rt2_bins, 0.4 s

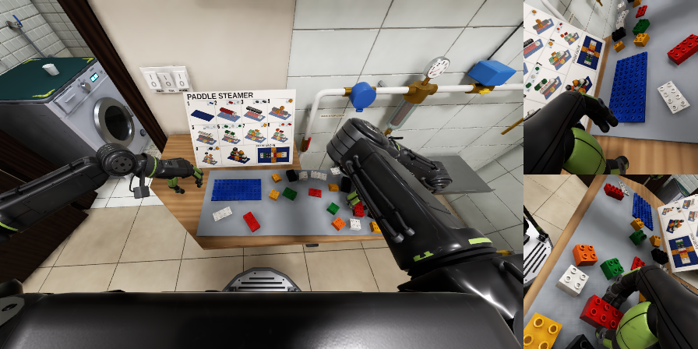R 372 -350 30, 0 0 -100, 17 99 0, 28, tips 14 26 124, 24 69 125, 6 69 125, -10 42 56, -22 42 51. L 412 246 101, 1 1 -100, -55 83 0, 41, tips 15 -19 124, 24 -75 125, 6 -75 125, -10 -40 66, -21 -39 59. Base. Head 0 54. Camera 96 1 608, 59 0 -81, 0 -100 0

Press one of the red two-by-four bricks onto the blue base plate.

0 128 128 128 128 128 128 139 128 120 128 128 134 128 128 133 128 128 127 133 128 127 131 128 128 128 128 128 128 147 128 128 128 128 128 128 128 128 128 128 128 128 128 128 128 128 128 128 128 128
